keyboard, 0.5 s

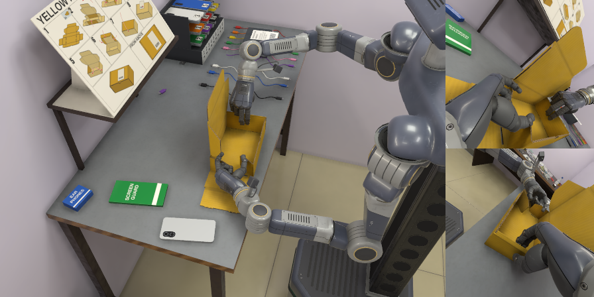R 64 955 1049, 0 100 -1, -25 -1 -97, 8, tips 15 37 123, 24 60 124, 7 60 125, -10 43 56, -22 42 51. L 13 944 851, 20 8 98, 98 2 -21, 35, tips 24 -14 124, 19 -84 127, 6 -44 64, -10 -43 56, -22 -42 51. Base. Camera 1005, -1 73 69, 100 2 0

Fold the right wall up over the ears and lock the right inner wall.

R> f14 s3 i18 l4 z8 thumb -1 -7 1 index 0 6 1 middle 0 6 1
